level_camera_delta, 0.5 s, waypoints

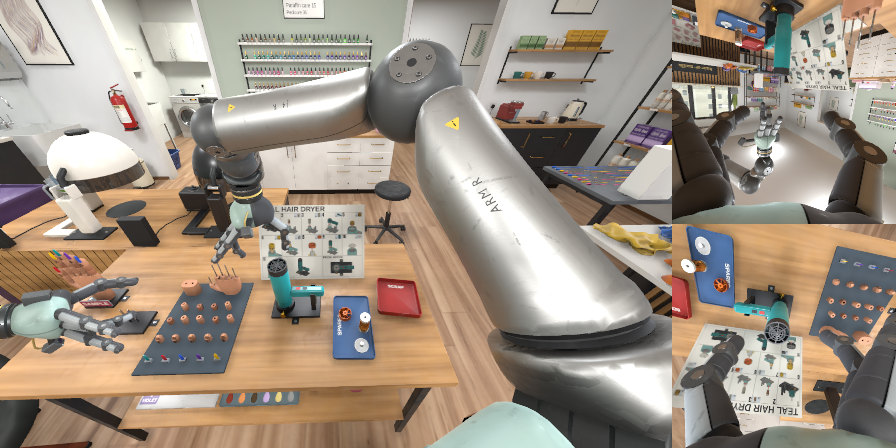R -183 382 413, 0 100 -1, -97 0 -26, 86, tips 0 -56 145, 23 103 129, 0 48 147, -23 103 129. L -458 428 299, 78 34 52, -55 -1 83, 84, tips 0 55 145, 23 -103 129, 0 -47 147, -23 -103 129. Base. Head -24 36. Camera 729, 0 59 80, 100 0 0

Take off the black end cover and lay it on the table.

R510557567500508499492t500505500i500500499m500497500r500500499 L500500500500500500471t500485500i500500500m500515500r500500500 B500500500 E501500
